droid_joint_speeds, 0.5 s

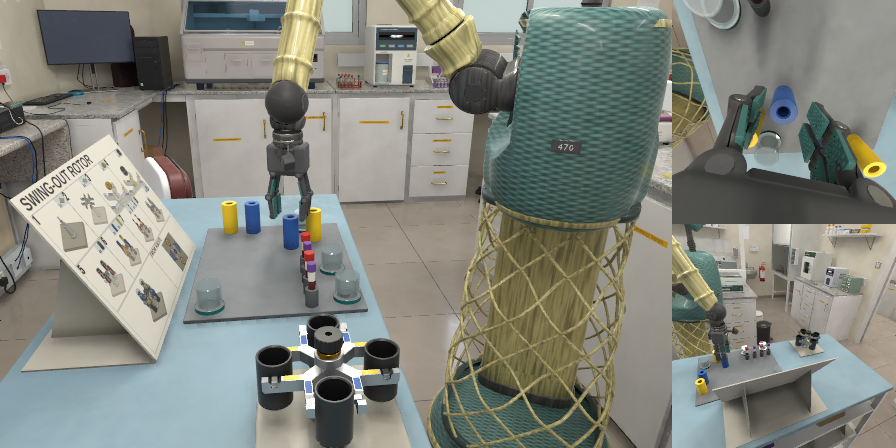R joints 162 34 -24 126 -47 -30 -7, 493 -527 99, 0 0 -100, 24 -97 0, 53. Torso joints 680. Camera 1387 5 475, -84 -40 -37, -43 90 1

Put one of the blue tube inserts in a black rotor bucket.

[-0.03, 0.00, 0.00, 0.00, -0.01, 0.03, 0.01, 0.52, 0.000]
